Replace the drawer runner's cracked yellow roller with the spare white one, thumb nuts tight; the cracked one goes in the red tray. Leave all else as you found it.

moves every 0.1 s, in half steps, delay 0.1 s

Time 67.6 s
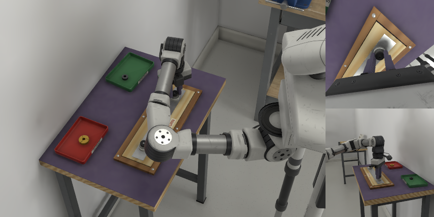C549 R498864587500600500591500540029e486819498

hold
hold
hold
R500500500500454500500
R500500500500406500500
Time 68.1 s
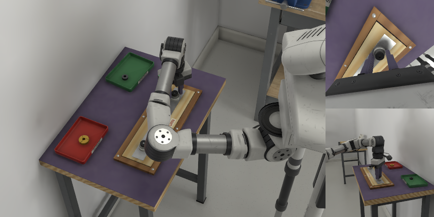C549 R498864587500600500590500544034e486818498

R500500500500384500500e507464493
R500500500501384499500
R500498500501384499500
R500500500501384499500
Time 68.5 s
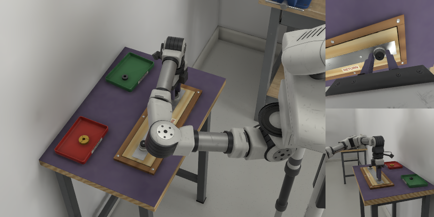C549 R498864587500600500528500596034e488811497

R500500500500384500500
R500500500500384500500
R500500500503384500500
R500500500503382500500e504488496
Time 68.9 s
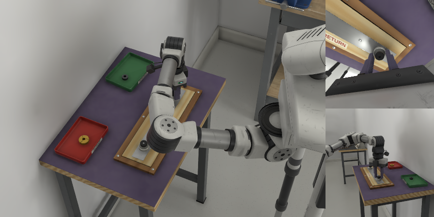C549 R498863587500600499446500584034e490804497

R500500500501382499500e500502500
R500500500501384499500
R500500500500384500500e499504501
R500498500500384500500
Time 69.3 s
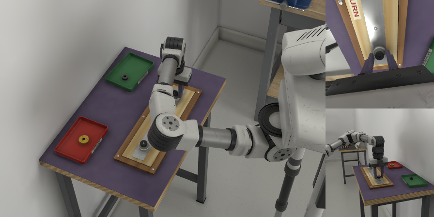C549 R498864587500600500401500514034e490803496

R500500500501384499500e500500500
R500498500500384500500e499504499
R500500500500384500500e500500500
R500500500501384501500e497506500
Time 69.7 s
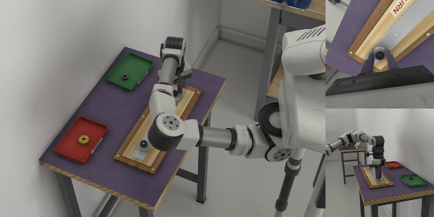C549 R498863587500600500424500435034e490803497

R500500500501384501500
R500500500501384499500e500502500
R500500500501382499500e499506499
R500500500501384499500
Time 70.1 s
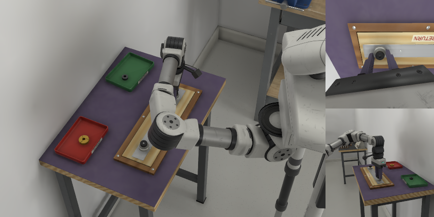C549 R498863587500600500499500400034e490804496

R500500500500384500500e499502499
R500498500500392500479e499504501
R500500500500430500500
hold
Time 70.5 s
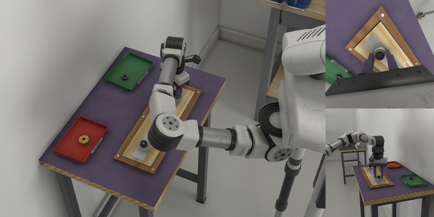C549 R498863587500600500571500429033e490803497

R500500500500496500500
R500500500
hold
hold
R500500500500548500500
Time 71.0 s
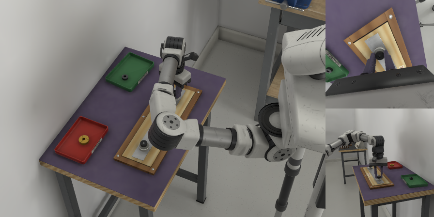C549 R498863587500600500574500433024e491802496

R500500500500596500500
R500500500500616500500
R500500500499616501500e489538502
R500500500499616501500
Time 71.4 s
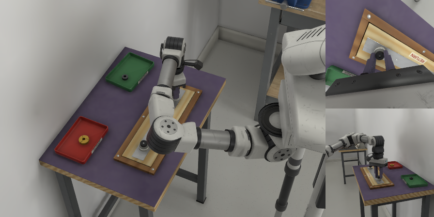C549 R498863587500600500507500400024e488809497

R500500500499616501500
R500500500499616501500
R500500500499616501500
R500500500499616501500
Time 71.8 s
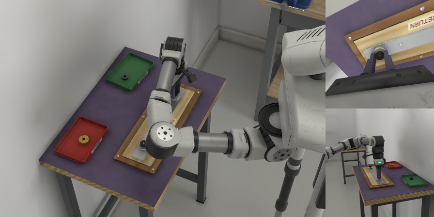C549 R498863587500600500430500429024e487815497

R500500500499616501500
R500500500499618501500e500500506
R500500500499618501500
R500500500499616501500
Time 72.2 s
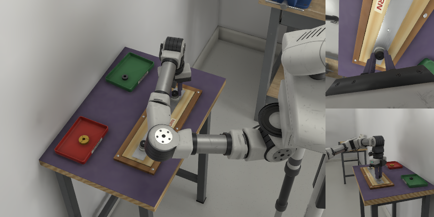C549 R498863587501600500400500507024e486818498

R500500500500616503500e498510504
R500500500500616503500e503484497
R500500500500616503500
R500500500500616503500
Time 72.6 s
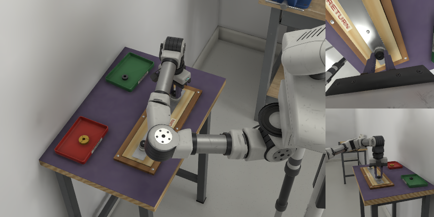C549 R498863587500600500439500579024e486818498

R500500500499618501500e498508504
R500500500499618501500e503484497
R500500500499616501500
R500500500499616501500
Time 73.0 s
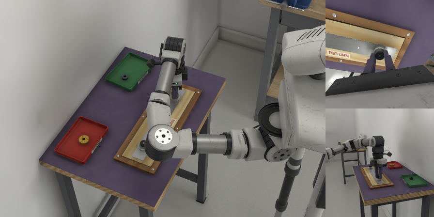C549 R498863587500600500520500598024e486818498

R500500500499616501500e500498500
R500500500499616501500e503482497
R500500500499608501510
R500500500499570501500
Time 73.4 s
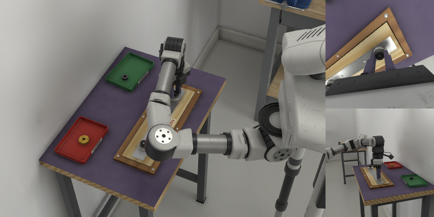C549 R498864587500600500586500551024e486818498

hold
R500500500500504503500
hold
hold
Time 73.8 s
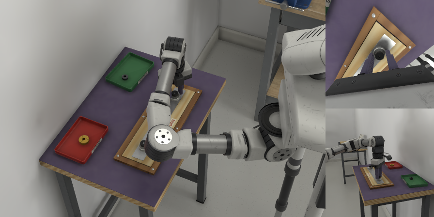C549 R498864587499600500592500540034e486818498

hold
hold
R500500500500452500500
R500500500501406499500
R500500500501386499500
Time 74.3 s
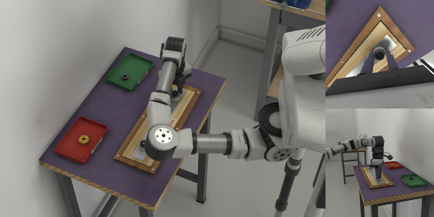C549 R498863587499600500573500568034e487816498

R500500500501384499500
R500500500501382499500
R500500500501384499500
R500500500500384500500
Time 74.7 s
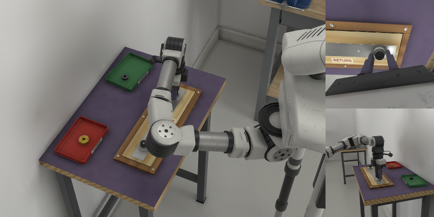C549 R498864587500600500497500600034e488810497

R500500500500384500500
R500500500501384499500
R500500500501384499500
R500500500501384499500e501496499
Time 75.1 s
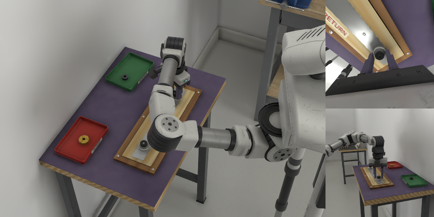C549 R498864587500600500422500563034e490803497

R500500500501384499500
R500500500503384500500e500500500
R500500500500382500500e499504501
R500500500500384500500e500500500
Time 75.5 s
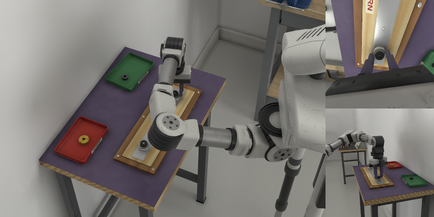C549 R498864587500600500402500483034e490803496

R500500500500384500500e497508500
R500498500501384501500
R500500500501384499500e500502500
R500500500501384499500e499506499
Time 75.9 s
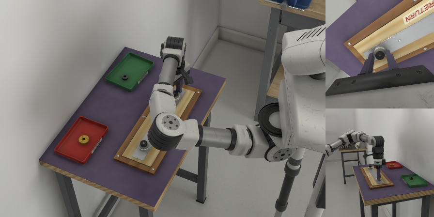C549 R498863587500600500448500414034e490803496

R500500500501382499500
R500500500500382500500e499502501
R500500500500384500500e499504501
R500502500500384500500
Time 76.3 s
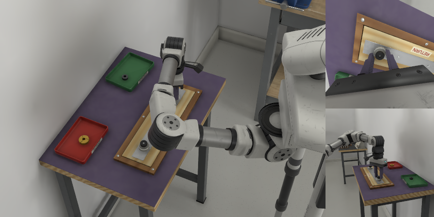C549 R498864587500600500531500405034e490804497

R499500499500392500478e501496501
R500498500501432501500e494514500
R500502500500474500500
hold
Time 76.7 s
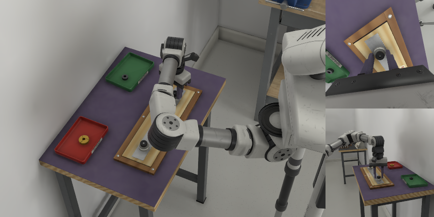C549 R498864587499600500574500433025e490803496

R500500500500500500500
hold
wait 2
R500500500500548500500
R500500500500596500500
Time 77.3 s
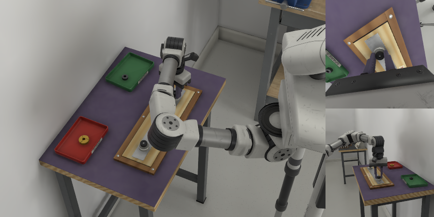C549 R498864587499600500572500431024e490804496

R500500500500614500500e489538502
R500500500499616501500
R500500500499616501500
R500500500499616501500
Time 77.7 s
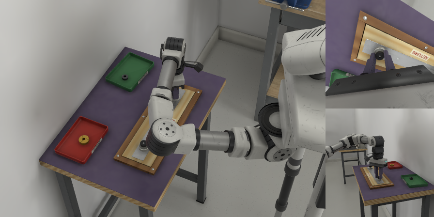C549 R498864587499600500497500400024e488812497

R500500500497616500500
R500500500499616501500e494528508
R500500500499616501500
R500500500499618501500
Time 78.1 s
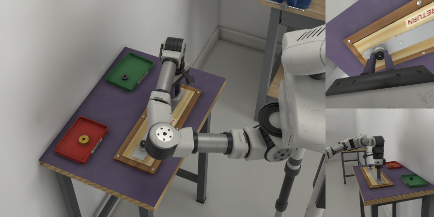C549 R498864587500600500423500437024e486818497

R500500500499618501500e501492501
R500500500499616501500
R500500500497616503500
R500500500498616504500e498508504
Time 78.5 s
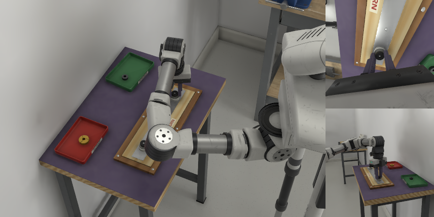C549 R498864587501600500401501517024e486819498

R500500500500616503500e503486497
R500500500499616501500
R499500501499618501500
R499500501500618500500e500500500
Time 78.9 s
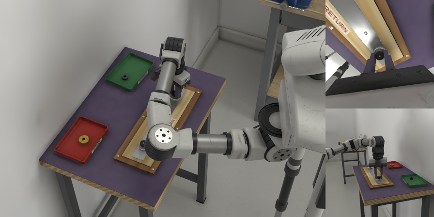C549 R498864587500600499448500585024e486819498

R500500500500616500500e503484497
R500500500499616501500
R500500500499616501500
R500500500499616501500e500500500
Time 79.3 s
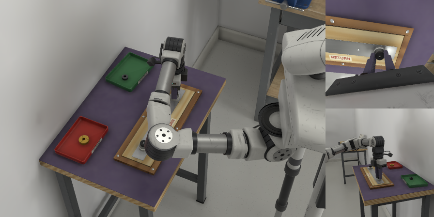C549 R498864587500600500531500595024e486819498

R500500500499616501500e502490496
R500500500499610501510
R500500500499570501509
hold
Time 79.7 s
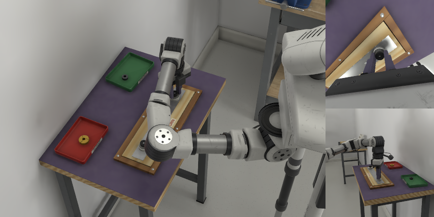C549 R498864587500600500590500544024e486819498

hold
hold
R499500499500500500500
hold
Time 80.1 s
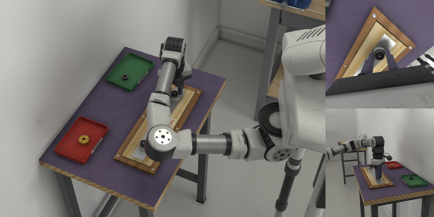C549 R498864587500600500591500541033e486819498

hold
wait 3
R500500500500454500500
R500500500500406500500
R500500500500384500500
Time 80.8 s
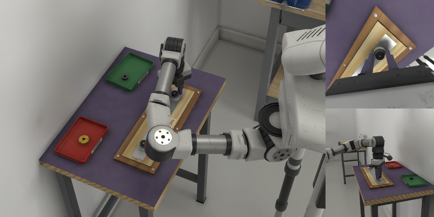C549 R498864587500600500580500560033e487817498

R500500500501384499500
R501500501503384500500
R501500501500384500500
R500500500500384500500
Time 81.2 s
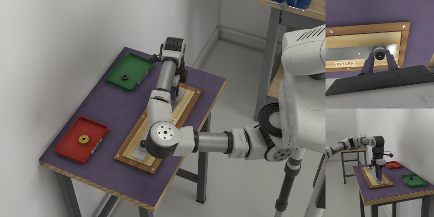C549 R498864587499600500507500600033e488811497

R500500500501384499500
R500500500503384500500
R500500500503384500500
R501500499501384499500e504488499
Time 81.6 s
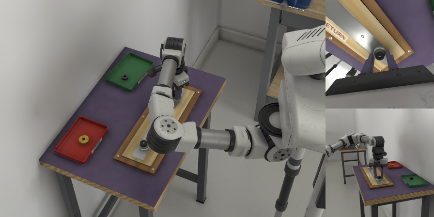C549 R498864587499600500430500571033e490804496

R500500500501382499500e500500500
R500500500501382499500
R500500500500384500500e499502499
R500498500500384500500
